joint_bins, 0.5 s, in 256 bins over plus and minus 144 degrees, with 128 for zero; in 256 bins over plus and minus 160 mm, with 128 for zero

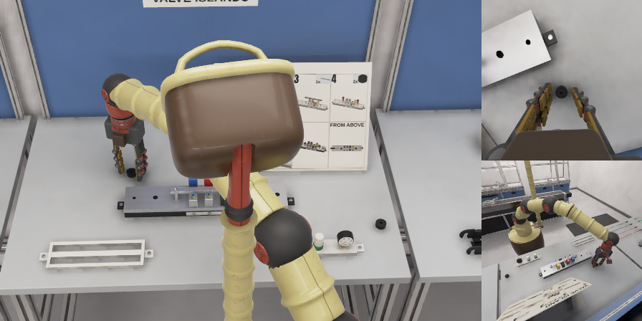R joints -32 47 16 47 0 70 -127, 702 417 25, -1 0 -100, 37 93 0, 46. Torso joints 128. Base. Camera -616 262 1386, 69 -8 -72, -10 -99 1

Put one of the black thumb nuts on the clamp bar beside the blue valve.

128 128 128 128 128 127 128 36 128 128 128 128
